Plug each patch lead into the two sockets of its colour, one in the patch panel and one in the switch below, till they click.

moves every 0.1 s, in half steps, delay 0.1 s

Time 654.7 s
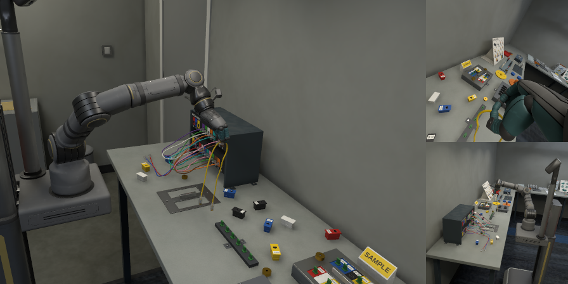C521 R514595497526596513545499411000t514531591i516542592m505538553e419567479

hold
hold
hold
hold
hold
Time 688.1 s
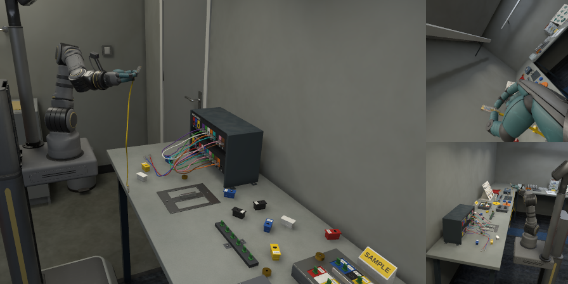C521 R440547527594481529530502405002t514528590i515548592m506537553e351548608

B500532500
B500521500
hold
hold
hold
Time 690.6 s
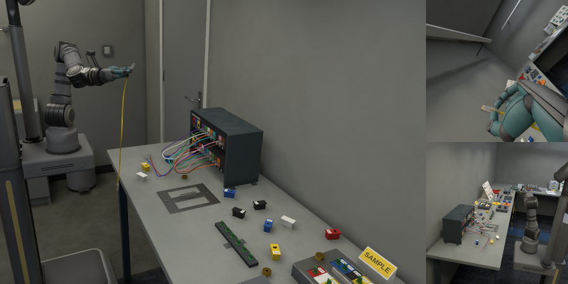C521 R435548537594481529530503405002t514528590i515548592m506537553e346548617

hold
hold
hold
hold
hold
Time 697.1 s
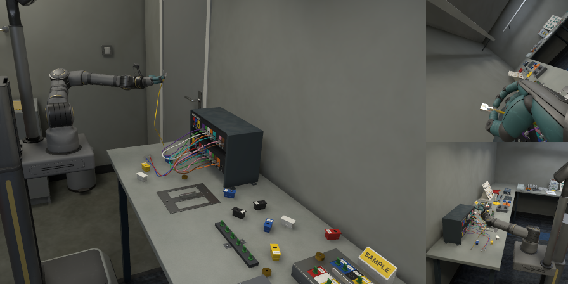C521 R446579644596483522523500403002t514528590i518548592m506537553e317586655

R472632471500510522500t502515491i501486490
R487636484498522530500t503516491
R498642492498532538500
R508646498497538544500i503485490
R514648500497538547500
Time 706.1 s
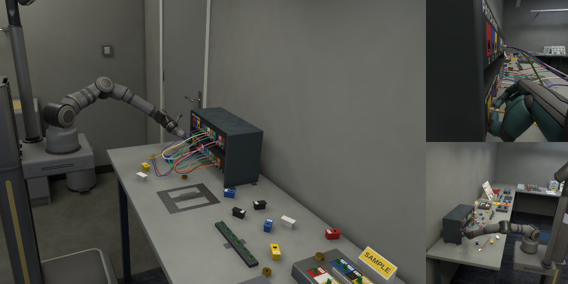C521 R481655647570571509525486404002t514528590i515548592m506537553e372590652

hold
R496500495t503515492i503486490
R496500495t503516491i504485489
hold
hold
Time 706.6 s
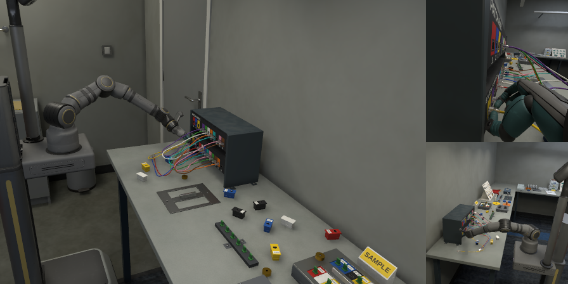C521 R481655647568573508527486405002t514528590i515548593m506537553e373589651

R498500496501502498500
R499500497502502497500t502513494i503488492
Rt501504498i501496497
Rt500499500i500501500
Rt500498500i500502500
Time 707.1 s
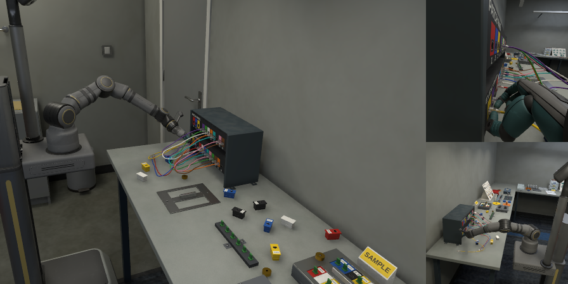C521 R481655647569572509527486405002t514528590i515548593m506537553e373589651

Rt500498500
Rt500497500i499503500
Rt500496500i499507499m500500501
Rt501498500i499507499m500499505
Ri499507499m500499506
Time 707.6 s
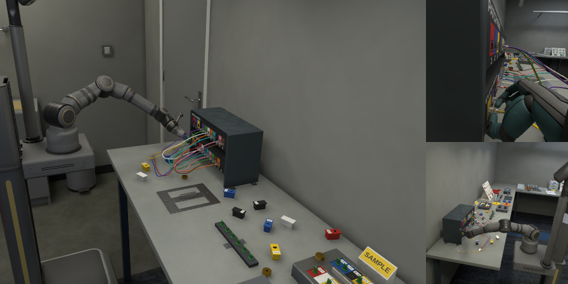C521 R480655647569572508526486405008t514524590i515552591m506537554e372589651

Ri499506500m500499506
Rm500500505
Ri499503501
hold
Ri500501501
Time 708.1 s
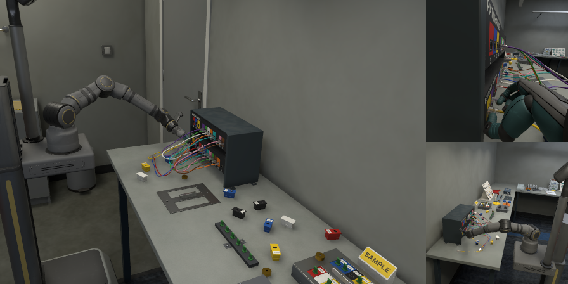C521 R480655647569572508526486404010t515524590i514556591m506536562e372589651

hold
Ri500500501
hold
R498492499i499500502
R489478498i499500502
R483464496
R479460495i500498499
R482466498
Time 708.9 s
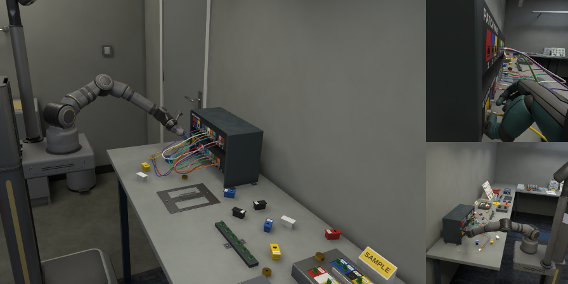C521 R479651646569572509526486404009t515524590i514556593m506536562e370585651

hold
hold
hold
hold
R514528497498488499500
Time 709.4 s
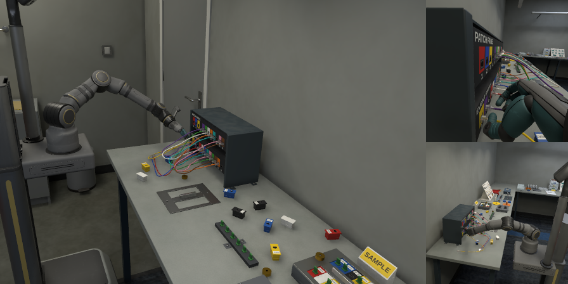C521 R477648646569572508526486404009t515524590i515554592m506536562e368583651

R526552498497478498500
R524552497496478499500
hold
R506510499
hold
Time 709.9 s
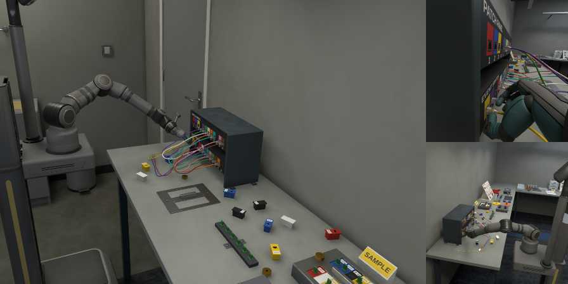C521 R480655646568572514536484408008t515524590i515554591m506536562e370588652

hold
Rt499502500i500498500
Rt500504500i501496500
hold
Rt500503500i500496501
Rt500498500i500496501
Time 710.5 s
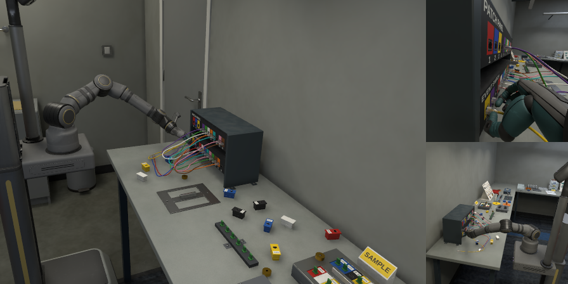C521 R480655646568572514536484408004t515527591i515551592m506536562e370588652

Ri500495500
Ri500494500
Ri501494499
Ri501494499
Rt500502499i500497498
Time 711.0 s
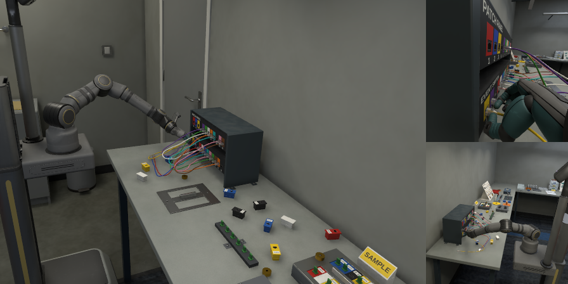C521 R480655646568572514536484408004t514525591i516546593m506536562e370588652

Rt501508497i501493496m500500499
Rt501514494i502488492m500500497
Rt502516492i503486490
R500504500m500500497
Rt502516491i503484489m500500497
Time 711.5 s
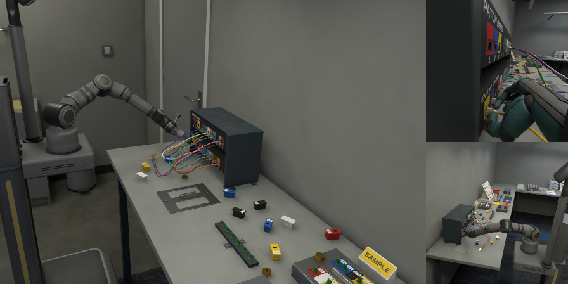C521 R480655646568572514536484408002t515527590i516546592m506536559e370588652

R500504500500500500500
Rm500500497
hold
hold
R504504501m500500498
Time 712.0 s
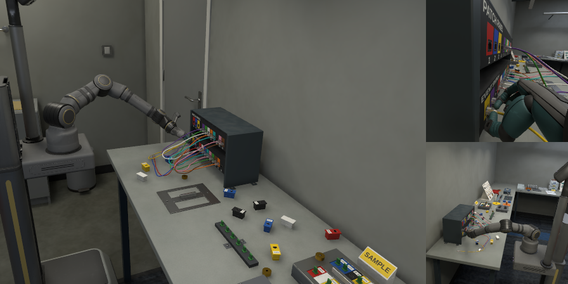C521 R480655646568572514536484408002t515527590i516546592m506537555e370588652

R508506503t502521488i504480485
R511506505500500500500t503522487i505480484m500501498
R517508507t503522486
hold
hold
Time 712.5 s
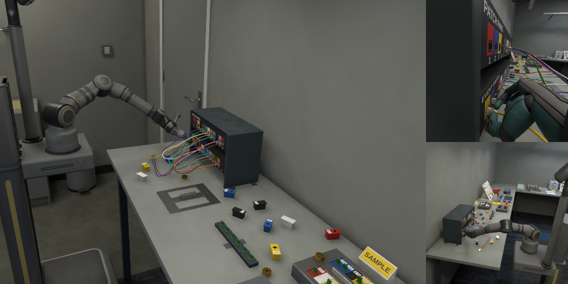C521 R480655646568572514536484408002t514527590i515546592m506537553e371589652

hold
hold
R506506502
R497504498
R495504497
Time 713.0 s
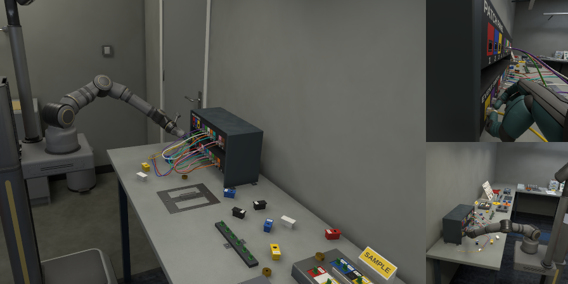C521 R480655646568572514536484408002t514527590i515546592m506537553e371589652

R495504497
hold
hold
hold
R499504497
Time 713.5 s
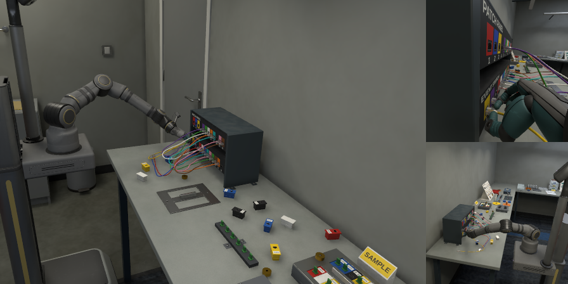C521 R480655646568572515537484408002t515527591i515546592m506537553e369588652

R501504498t502517491i504484489
Rt500506497i501494497
Rt500499500i500501500
Rt500498500
Rt500498500i500503500
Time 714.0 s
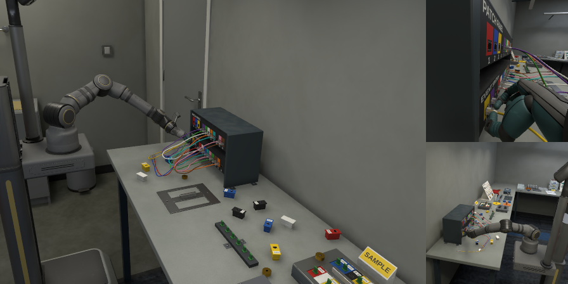C521 R480655646568572514537484408003t515526591i516547592m506537553e370588652

Rt500497500i499503500
Rt500495500i499509500m500500501
Rt500498500i499509500m500499505
Rt500501500i499510500m500498506
Ri499507501m500499506
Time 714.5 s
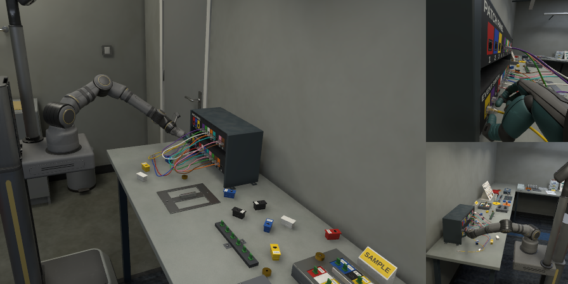C521 R480655646568572514537484408010t515522591i515553591m506537556e370589652

Rm500500505
Ri499504502
hold
Ri498504502
Ri498503502
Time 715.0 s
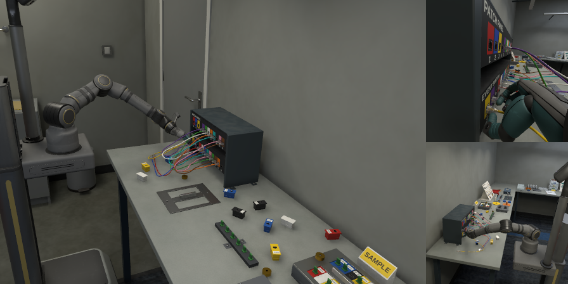C521 R480655646568572514537483408009t515524591i515555591m506536562e370589653

hold
hold
hold
Ri499502502
hold
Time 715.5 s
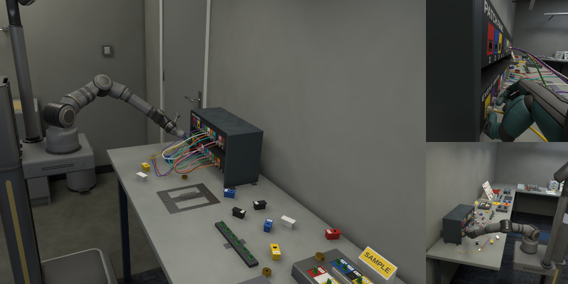C521 R480655646568572514537483408009t515524591i514555592m506536562e370589653

R495494494
R486480493t500499500i499503501
R466464489502500501500t499498500i498505500
R442450489502498501500i499502499
R417466504506492502500i500500499
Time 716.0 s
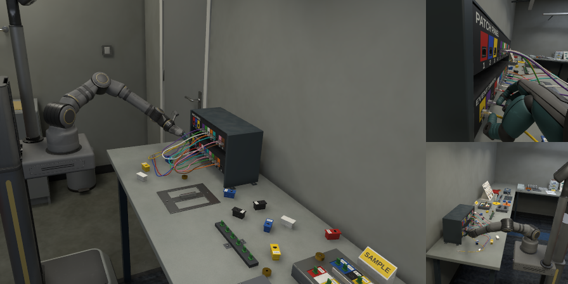C521 R475650645568572515537484408012t514523590i514559593m506536562e365583653

R399494523511486505500t500499500i500498499
R394530548516480509500
R395556568518474512500
R411562570518474512500
R434552557513480509500
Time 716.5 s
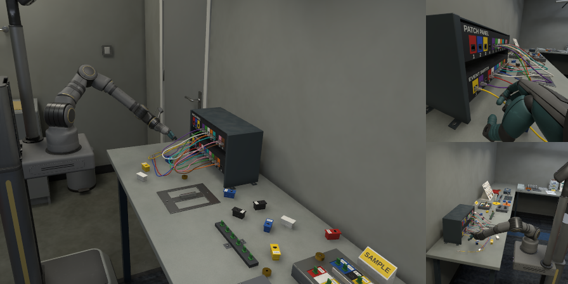C521 R455655655561573531550495413012t514522590i514557592m506536562e348579655

R460534538510486507500
hold
hold
hold
hold
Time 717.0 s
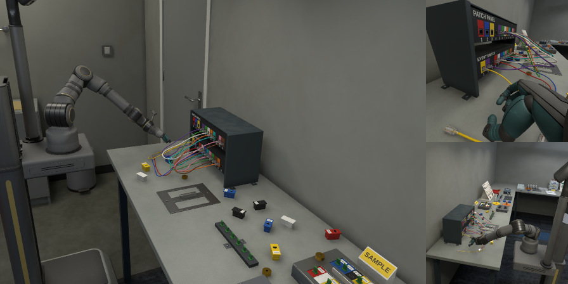C521 R450659660557573538555500417012t514522590i514557592m506536562e345580656

R502502501
R511512515500498500500
R523524533500496500500
R540538554500492500500e538544516
R550546568500488500500
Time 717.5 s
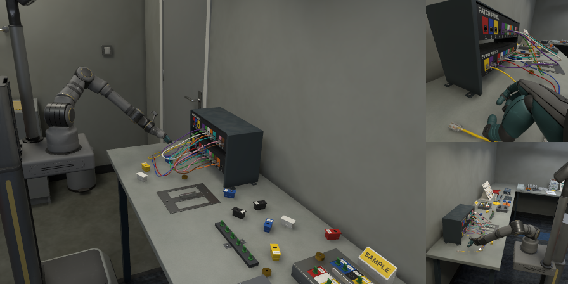C521 R452662665556573539557500418012t514522590i514557592m506536562e348583657

R550552568500488500500
R542550558500490500500
R532548539
R521542522
R514534512
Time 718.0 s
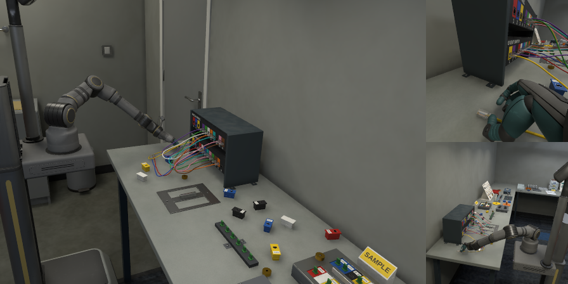C521 R460673676554573541561500421012t514522590i514557592m506536562e357593659

R508524506
Re508506498
hold
hold
hold
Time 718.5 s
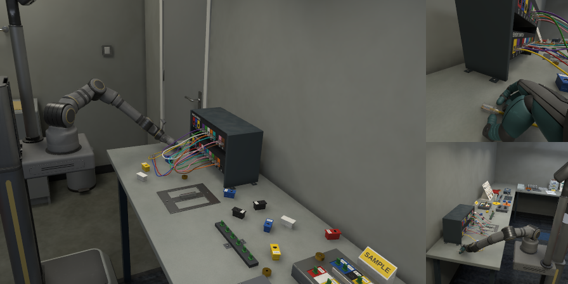C521 R461675677554573542562500421012t514522590i514557591m506536562e359595659

hold
Rt500502500i500497500
Rt500504500i500495500
hold
Rt500504500i501495500
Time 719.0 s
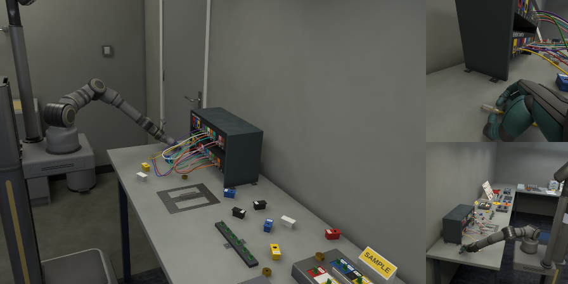C521 R461676677554573542562500421007t515525590i515553591m506536562e359595659

Ri501495500
hold
Rt499502500i500495500
Rt499500500i499500500
Rt500504498i501495497
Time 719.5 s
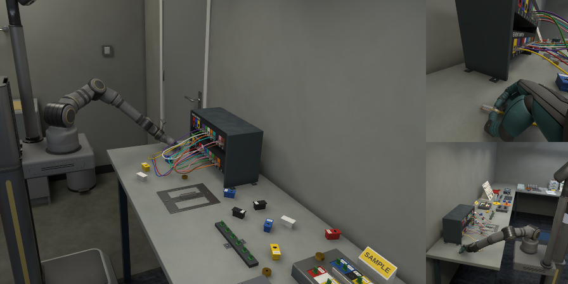C521 R461676677554573542562500421003t515527591i515548592m506536562e359595659

Rt501511494i502489493m500500498
Rt501513493i503486492m500500497
Rt501509496i501491495
Rt500507497i498493496m500500497
Rm500500497
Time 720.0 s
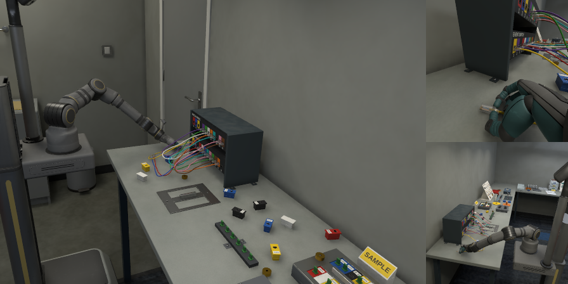C521 R461676677554573542561500421001t515528590i518547592m506536559e359595659

hold
Rm500500497
hold
Rm500500497
hold
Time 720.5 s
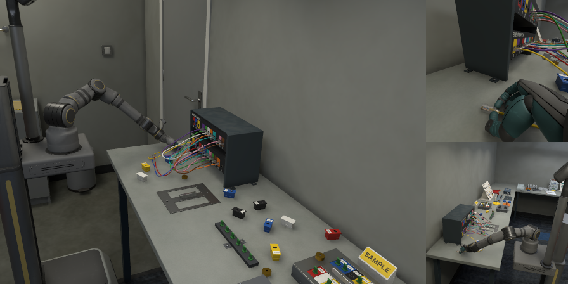C521 R461676677554573542561500421002t515528590i515547591m506536555e359595659

R501490498i502492496m500501498
R501474498t501509496i502491495
R502444497t501507497i501492496
R501416491501502498500
R502386487502504497500
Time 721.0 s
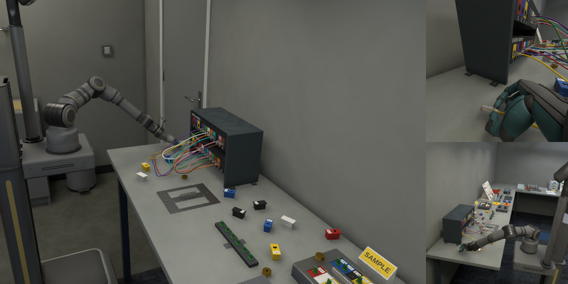C521 R461669676554573542561500421002t514527590i515547592m506537553e358590658

R501364481503506495500
R501346477502508494500
R504338473502508494500
R502334472502508494500t501509496i502491495
R504334469503510492500t501511495i502489494
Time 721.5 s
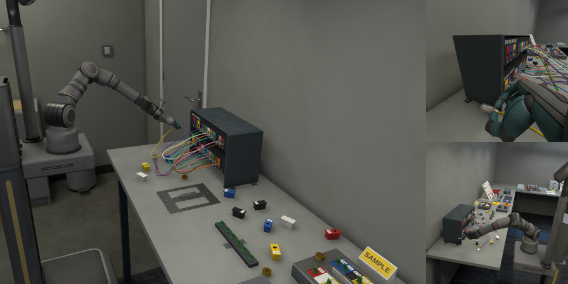C521 R462638672559570540558499418002t514527590i515547592m506537553e355569647

R504350459504514491500t502513494i503488493
R506374446505518486500t502514492i502487491
R507412420508528478500t502516491i502485489
R510446390510538471500
R511484371512544465500
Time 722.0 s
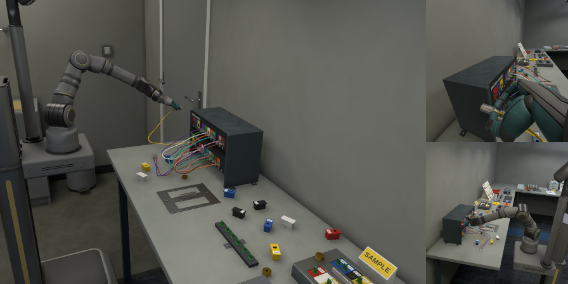C521 R463614659572561533544497410002t514528591i516547592m506537553e349559638

R513516361513548463500e474552562
R518544372511544466500
R529566391509536472500
R541576416506526480500t502513493i502487491
R552578439503516488500t502509496i502491495m500501499
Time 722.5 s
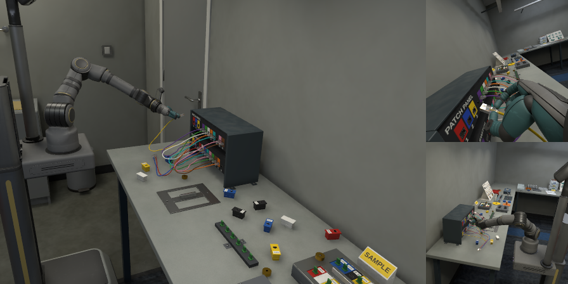C521 R468622635590542515517497402002t514528591i516547592m506537553e349573651

R550564459t501507496i501492495
R541546475t501508496
R526526486t501509496i499491494
R515512493t501507497i501493496
Rm500500501
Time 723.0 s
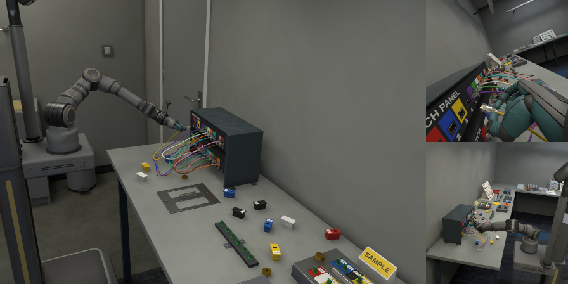C521 R475631629591539511514497401003t515527591i515547592m506538552e357583655

hold
hold
hold
R500500500
hold
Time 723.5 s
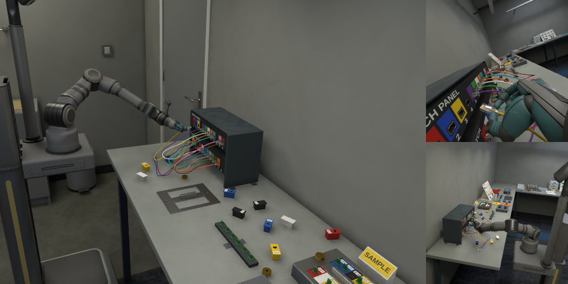C521 R476631629591539512514497401003t515527590i516547592m506538553e358583655

hold
hold
R517498507
R533498513498500499500
R544498518497500501500
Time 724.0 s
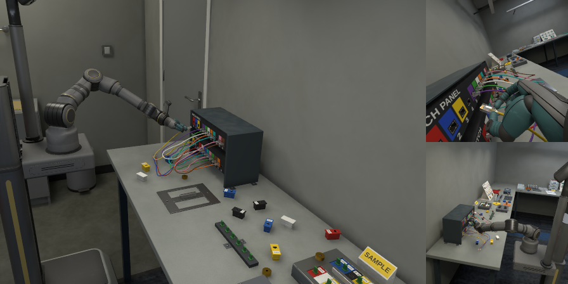C521 R477631630591539512514497401003t515527590i516547592m506538553e359583655

R544498518
R534498514497500501500
R522498510
R513500506
R508500503499500502500
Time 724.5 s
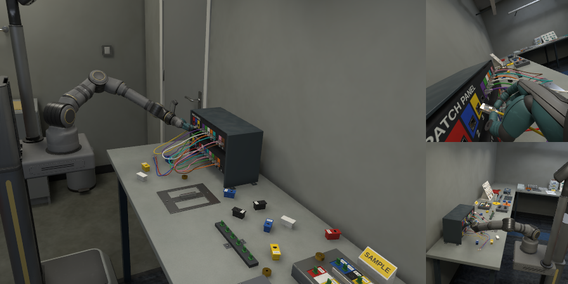C521 R484631633591540511514495401003t515527590i516547592m506538553e365584653

R504500501498498511500
R502498497496498524500
R501496498493498539500
R501492498492498550500e534436436
R501488498491498555500e536448437
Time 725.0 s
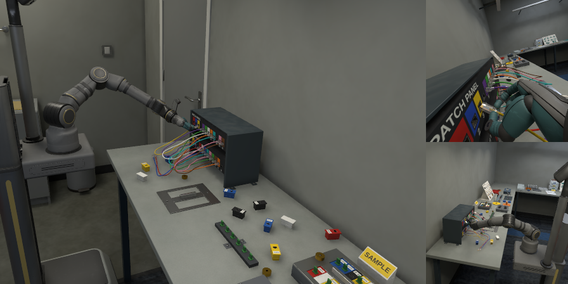C521 R484631633583555509515494401003t515527590i516547592m506538553e369576646

R500486500493498553500e533466448
R502486501491496545500e529480462
R502488501493494534500e521488473
R503490502496488524500e510492485
R504492501497480515500e498488492
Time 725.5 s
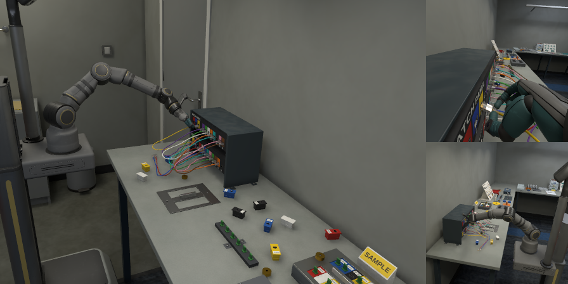C521 R483629633563577508520494402003t515527590i516547592m506538553e374571638

R507494497498468506500e488478489
R508496496501456498500t501508496i501492495
R509500494502456494500t501510496i502491494
R508500496505462493500t502512495i503489493
R505500496502474497500t501507497i502493496
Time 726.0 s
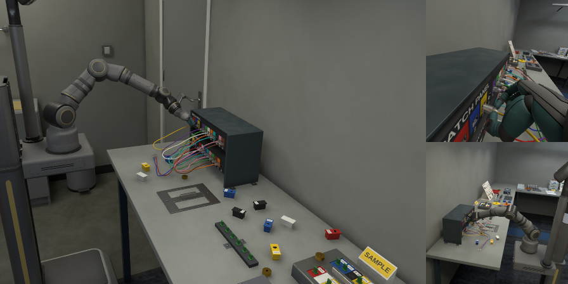C521 R485629633559578523544494410003t515527591i516547592m506538553e372567635

R505500496
R504500498501500498500i502493495
R504502501500510500500
R503500502
R504498501
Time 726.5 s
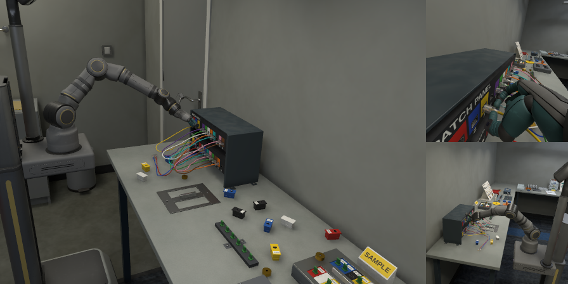C521 R485629633559577525545494411003t515527590i517547592m506538553e372566635

hold
hold
R501498498t501509496i500491494
Rt502510495i501489493
Rt502509496i501491495
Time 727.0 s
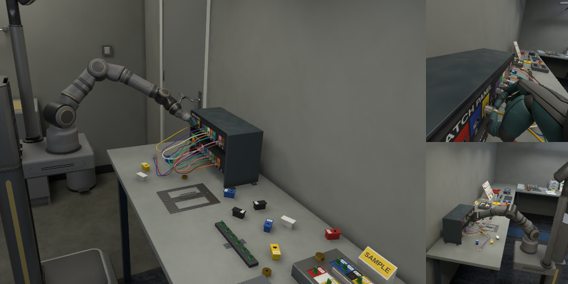C521 R486629633559577524545494411003t515527590i515547591m506538553e372567635

Rt502507497i502493496
hold
Ri501493496
hold
hold
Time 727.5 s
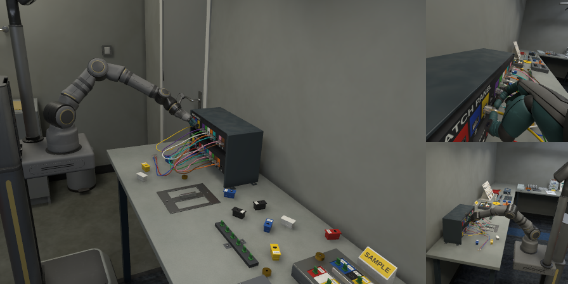C521 R486629633559577524545494411003t515527590i516547592m506538553e372567635

hold
hold
R501500498498502499500
R501502498
R501502498497502498500
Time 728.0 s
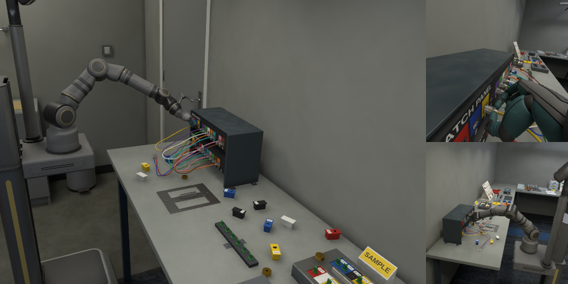C521 R486629633559577524544494410003t515527590i515547592m506538553e372567636

R504500498
hold
R504498501
R506498502t501509496i502492495
R508498503t500508497i501493496
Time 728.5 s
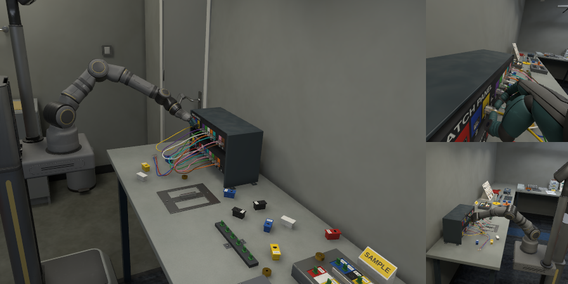C521 R486629633560577522544492410003t515527590i516547592m506538553e372568636

R508500503
R511500502i501493496
R511502502t501508497
R511502502t502510496i502492495
Rt502511495i502490494
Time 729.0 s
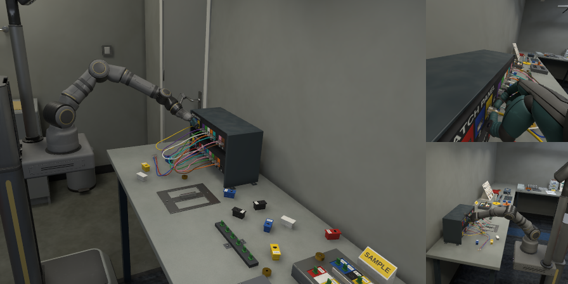C521 R487629634560577522544492410003t514527590i516547592m506538553e374569636

Rt503513494i502489493
Rt503514493i502487492
Rt504516492i503486491
Ri503486490
Rt504517491
hold
